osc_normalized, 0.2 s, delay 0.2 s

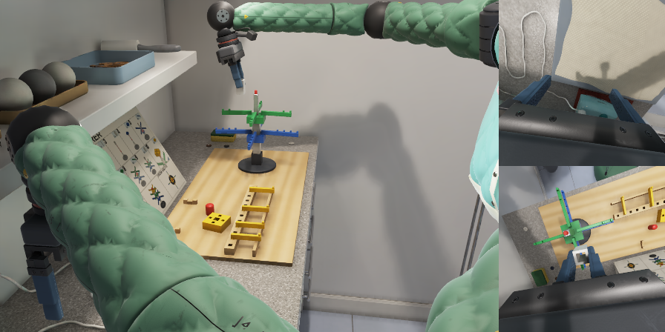R 718 -631 308, -26 4 -97, 10 99 1, 23. L 808 302 245, 0 0 -100, 0 100 0, 110. Base. Camera 488 787 642, 13 -91 -40, -99 -14 -2

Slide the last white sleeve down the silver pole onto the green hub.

[-0.056, -0.008, -0.011, -0.003, 0.003, 0.010, 1.00, 0.000, 0.000, 0.000, 0.000, 0.000, 0.000, -1.00, 0.000, 0.000, 0.000]
